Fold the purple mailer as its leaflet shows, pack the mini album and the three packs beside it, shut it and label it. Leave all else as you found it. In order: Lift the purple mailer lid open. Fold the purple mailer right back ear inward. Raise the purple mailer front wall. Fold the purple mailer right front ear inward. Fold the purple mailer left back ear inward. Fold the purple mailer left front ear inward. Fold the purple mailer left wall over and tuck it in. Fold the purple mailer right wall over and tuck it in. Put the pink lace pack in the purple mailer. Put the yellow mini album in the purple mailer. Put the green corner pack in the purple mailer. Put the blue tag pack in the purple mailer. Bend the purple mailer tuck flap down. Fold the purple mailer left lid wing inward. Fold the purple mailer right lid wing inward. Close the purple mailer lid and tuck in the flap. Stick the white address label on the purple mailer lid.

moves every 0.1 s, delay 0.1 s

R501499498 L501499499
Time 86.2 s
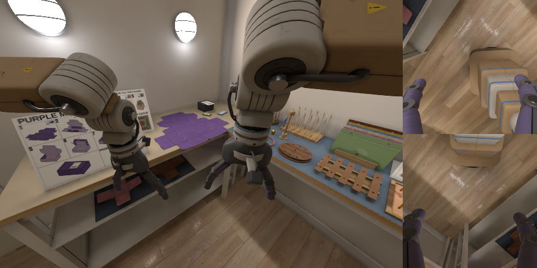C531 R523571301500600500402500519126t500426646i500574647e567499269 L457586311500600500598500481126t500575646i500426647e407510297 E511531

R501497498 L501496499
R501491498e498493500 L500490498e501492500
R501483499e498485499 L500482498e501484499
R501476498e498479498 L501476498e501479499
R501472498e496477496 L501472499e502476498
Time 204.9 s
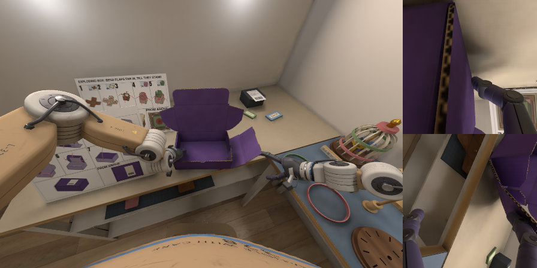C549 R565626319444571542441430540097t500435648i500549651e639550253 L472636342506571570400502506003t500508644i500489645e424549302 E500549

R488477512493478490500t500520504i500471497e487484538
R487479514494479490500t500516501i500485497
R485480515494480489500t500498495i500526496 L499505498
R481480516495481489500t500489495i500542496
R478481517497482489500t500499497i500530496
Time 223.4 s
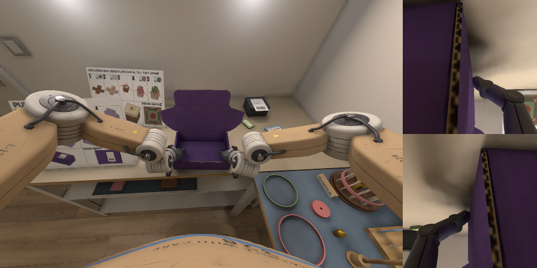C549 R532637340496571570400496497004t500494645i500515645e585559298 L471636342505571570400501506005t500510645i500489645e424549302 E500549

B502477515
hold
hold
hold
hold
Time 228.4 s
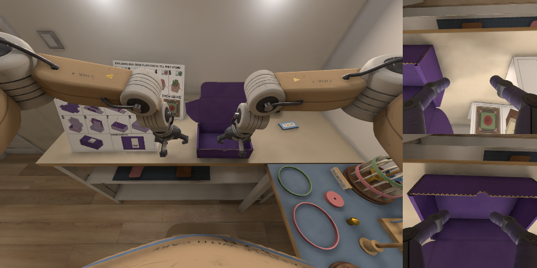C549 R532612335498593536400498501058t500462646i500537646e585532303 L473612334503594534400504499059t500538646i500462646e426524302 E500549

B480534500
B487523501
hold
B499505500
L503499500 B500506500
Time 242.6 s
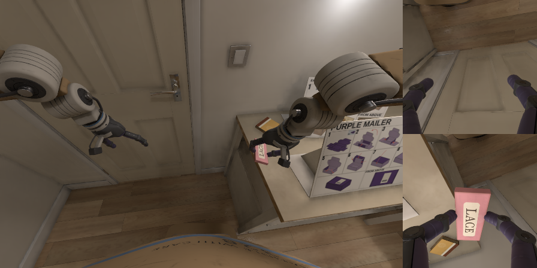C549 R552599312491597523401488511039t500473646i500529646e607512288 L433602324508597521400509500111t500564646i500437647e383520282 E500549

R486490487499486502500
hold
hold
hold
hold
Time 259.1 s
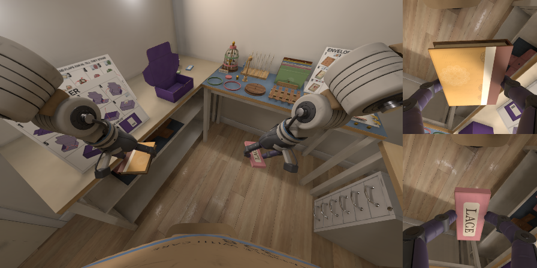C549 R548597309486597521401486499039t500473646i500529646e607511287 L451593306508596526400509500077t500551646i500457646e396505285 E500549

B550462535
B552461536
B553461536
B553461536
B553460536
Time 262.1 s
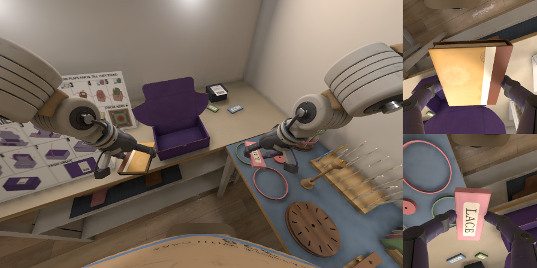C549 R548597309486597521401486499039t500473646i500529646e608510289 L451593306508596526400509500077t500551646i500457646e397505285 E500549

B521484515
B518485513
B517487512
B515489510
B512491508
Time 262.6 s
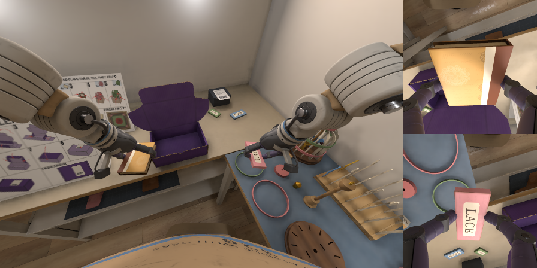C549 R548597309486597521401486499039t500473646i500529646e607510288 L451593306508596526400509500077t500551646i500457646e396505285 E500549

B509492506
B507494505
B504497503
hold
hold
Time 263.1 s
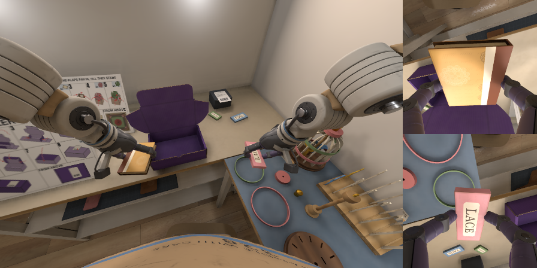C549 R548597309486597521401486499039t500473646i500529646e607510287 L451593306508596526400509500077t500551646i500457646e396505284 E500549

hold
hold
hold
L506504510501498501500
L513510522502495502500
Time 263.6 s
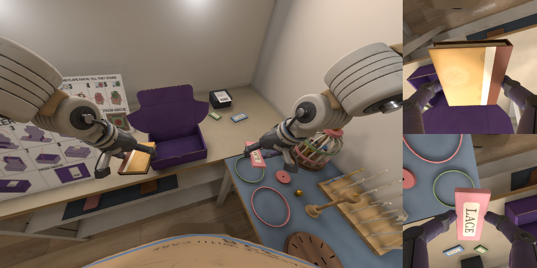C549 R548597309486597521401486499039t500473646i500529646e607511287 L452594308508596526400508499077t500551646i500457646e398506286 E500549

L520516533502492503500
L523519539502491503500
L524520542503490503500
L524520541504490503500
L524520541504490503500e547519515
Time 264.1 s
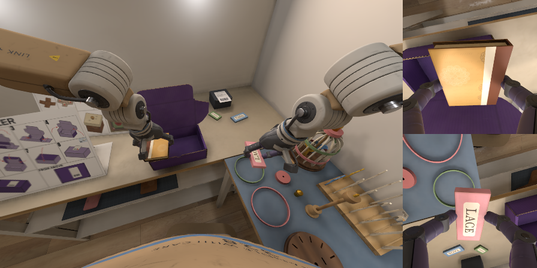C549 R548597309486597521401486499039t500473646i500529646e607510287 L464606330496595530402502481077t500551646i500457646e418514297 E500549

L523521540504491503500e546519511
L518527533504493503500
L512534523503495502500
L505539511
L500542504
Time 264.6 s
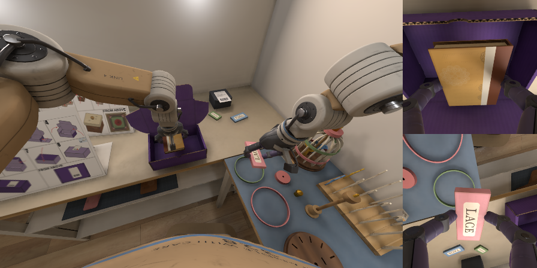C549 R548597309486597521401486499039t500473646i500529646e607510287 L470621343490594532404499472077t500551646i500457646e436527301 E500549

L498537500
L499530499
L499522499
L499515499
L499508499
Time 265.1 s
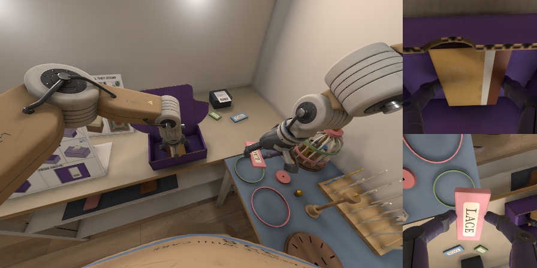C549 R548597309486597521401486499039t500473646i500529646e607510287 L470636343490594533404499472077t500551646i500457646e438538302 E500549

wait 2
Lt500487500i500519498
Lt500496500i500507500
Lt500501500i500499500
Rt500515496i500476493 Lt500503500i500497500
Lt500504500i500495500
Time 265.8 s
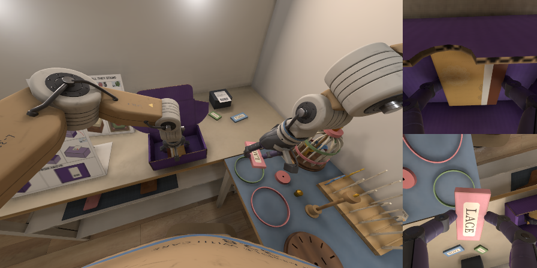C549 R548597309486597521401486499038t500473646i500528646e607510287 L470637343490594533404500472082t500554646i500455646e437538302 E500549

Lt500510500i500482500
Rt500513496i500480494 Lt500510500i500480500
Rt500509498i500487497 Lt500503500i500481499
Rt500507499i500490498 Li500494499
Li500502500
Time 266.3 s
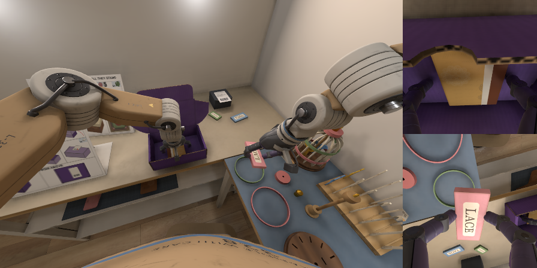C549 R548597309486597521401486499039t500472646i500528646e607510287 L470637343490594533404500472110t500561646i500435646e438538302 E500549

Rt500508498 Li500505501
hold
Li500503500
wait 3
L499497499
L499486499e501489500
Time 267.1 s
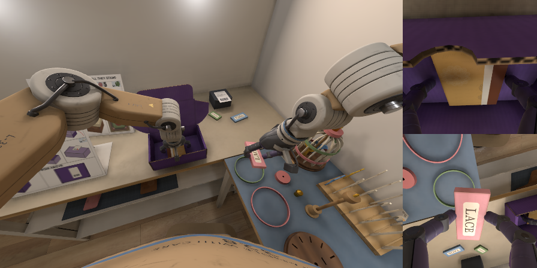C549 R548597309486597521401486499040t500472646i500529647e607510287 L470637343490594533404500472103t500560646i500441647e438538302 E500549

L499472499
L499459499
L498453497
L493454488499503499500
L487460478498506498500e472469494
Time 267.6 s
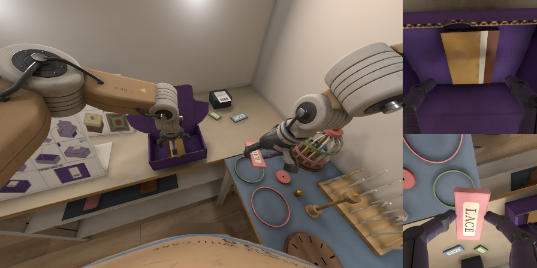C549 R548597309486597521401486499040t500472646i500529647e607510287 L470619342491594533404500473103t500560646i500441647e432524301 E500549

L479469468497509497500e460472491
L474477461496511496500
L472481457496512496500
L473482456496512496500
L477485462496510497500
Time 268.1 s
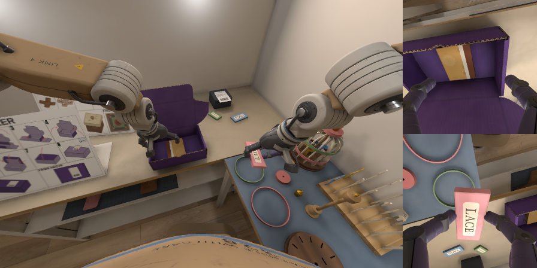C549 R548597309486597521401486499040t500472646i500529647e607510287 L459606325502595530401505490103t500560646i500441647e409513294 E500549

L483489470497508497500
L490494483
L496497493
hold
L501499499499501500500
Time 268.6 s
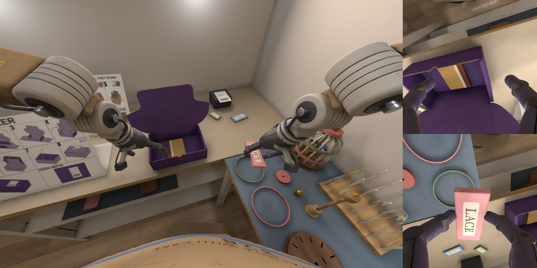C549 R548597309486597521401486499040t500472646i500529647e607510287 L453602315508596527400509499103t500560646i500441647e400512290 E500549

hold
hold
hold
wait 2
L499499499
hold
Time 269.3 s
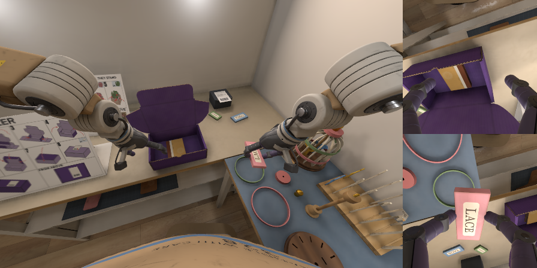C549 R548597309486597521401486499040t500472646i500529647e607510287 L453602315508596526400509500103t500560646i500441647e400512290 E500549

hold
hold
B500500503
B501499511
B501498523
B501498536
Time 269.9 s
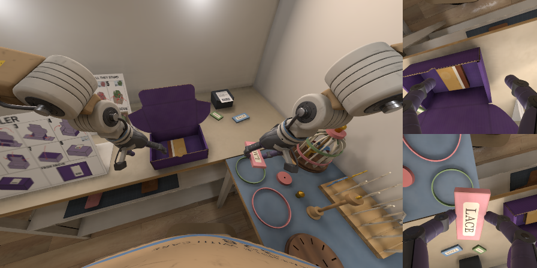C549 R548597309486597521401486499040t500472646i500529647e607510287 L453602315508596526400509500103t500560646i500441647e399512290 E500549

B502497548
B503496558
B503496567
B503496574
B503496579
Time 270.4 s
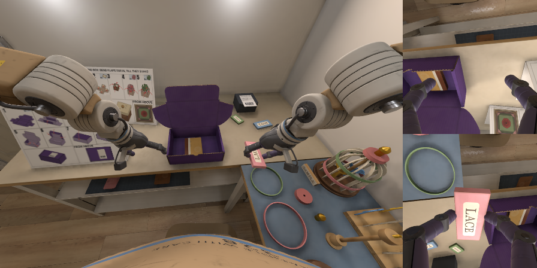C549 R548597309486597521401486499040t500472646i500529647e607510287 L453602315508596526400509500103t500560646i500441647e399512290 E500549

B504495581
B504495581
B503495578
B503496575
B503496568
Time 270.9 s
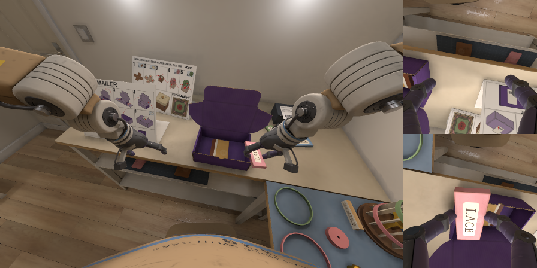C549 R548597309486597521401486499040t500472646i500529647e607510287 L453602315508596526400509500103t500560646i500441647e399512290 E500549

B503497558
B502497549
B501498536
B501498524
B501499511
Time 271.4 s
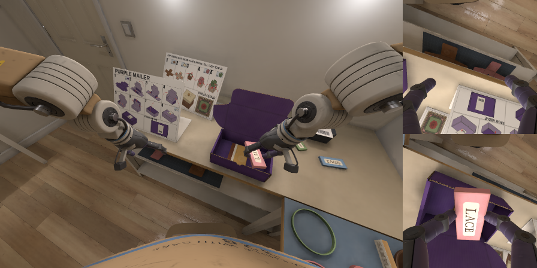C549 R548597309486597521401486499040t500472646i500529647e607510287 L453602315509596526400509500103t500560646i500441647e399512290 E500549

hold
hold
hold
R499506510501507498500 B500500500
R497514522502514495500
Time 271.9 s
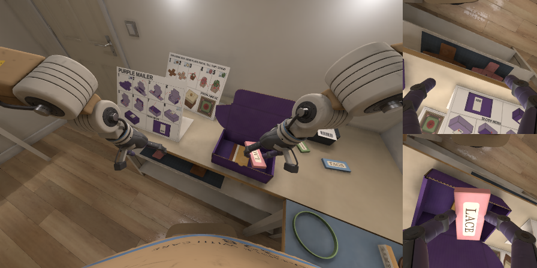C549 R548598311488597521401487502040t500472646i500529647e606511288 L453602315508596526400509500103t500560646i500441647e399512290 E500549

R496522533503520493500
R496525537503522492500t500509497i500487496
R496528536504522492500t500511497i500484496
R497531531504519493500t500512497i500482495
R499537520503512495500t500514496i500480494e470526513
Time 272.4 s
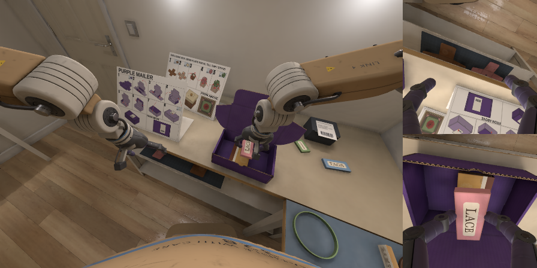C549 R547612328509596526407499537039t500473646i500529646e586519299 L453602315508596526400509500103t500560646i500441647e400512290 E500549

R501540510502506498500t500515496i500477493e482527509
R502536503t500516495i500476492
R502529500
R501521499
R500516499t500513496i500480494
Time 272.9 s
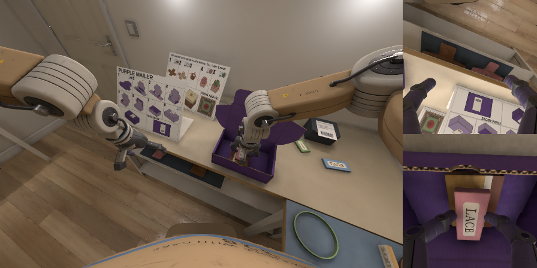C549 R547629331512596526409500542039t500473646i500528646e580531302 L453602315508596526400509500103t500560646i500441647e400512290 E500549

R500509499t500508498i500487497
Rt500507498i500489497
Rt500508498i500488497
Rt500510497i500486496
Rt500508498i500488497
Rt500503499i500496499
Rt500499500i500501500
Rt500497500i500503500
Rt500495500i500505500
Rt500489500i500510500
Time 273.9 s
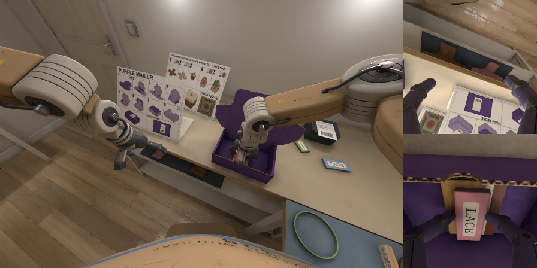C549 R547632331512596527409500542045t500470646i500531646e580533302 L453602315508596526400509500103t500560646i500441647e400512290 E500549

R501499499t500488500i500511500
Rt500489500i500510500
Rt500497500i500508500
Rt500502500i500505501
hold
